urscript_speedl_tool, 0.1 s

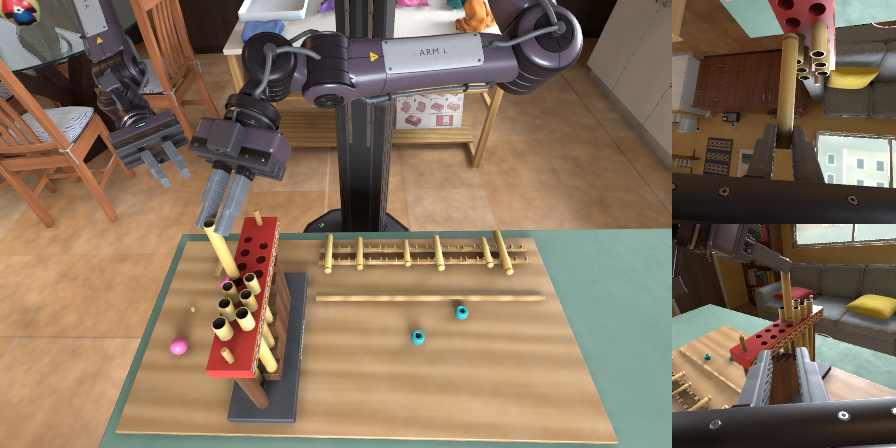R -284 373 439, 61 17 -77, -79 1 -62, 23. L -162 317 281, -32 50 -81, 93 0 -36, 14. Base. Camera 662, -4 76 65, 100 5 0

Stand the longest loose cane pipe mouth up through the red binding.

speedl(in_tool([0.000, 0.000, 0.000, 0.00, 0.00, 0.00]), a=5) # right
rq_move(203) # right
speedl(in_tool([0.053, 0.002, 0.028, 0.00, 0.00, 0.00]), a=5) # left
rq_move(255) # left
set_base([0.000, 0.000, 0.00])
